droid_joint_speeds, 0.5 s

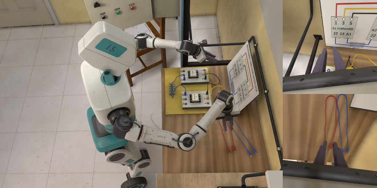R joints 69 29 -57 67 -131 104 -49, 600 -310 116, 8 -24 -97, 96 -25 14, 21. L joints 64 21 -57 80 -149 72 43, 713 124 174, 70 -6 -71, -8 -100 0, 21. Torso joints 360. Base. Camera 68 -915 1708, 8 53 -84, 95 -31 -11

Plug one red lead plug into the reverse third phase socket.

[0.09, -0.13, -0.61, -0.44, -0.08, -0.03, -0.23, 0.83, 0.00, 0.00, 0.00, 0.00, 0.00, 0.00, 0.00, 0.84, 0.002, 0.000, 0.000, 0.000]
